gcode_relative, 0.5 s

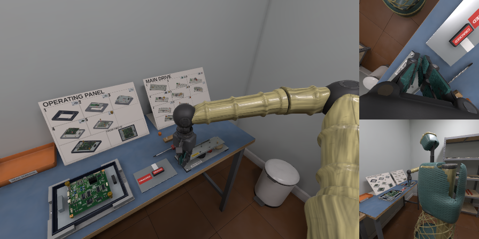R 572 -206 54, -1 0 -100, 80 60 -1, 8. Base. Head -20 35. Camera 133 -30 606, 77 -27 -58, -33 -94 0

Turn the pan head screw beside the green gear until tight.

G91 G1 X12.6 Y2.8 Z-0.1 A-0.7 B-0.2 C-52.3 S0.0
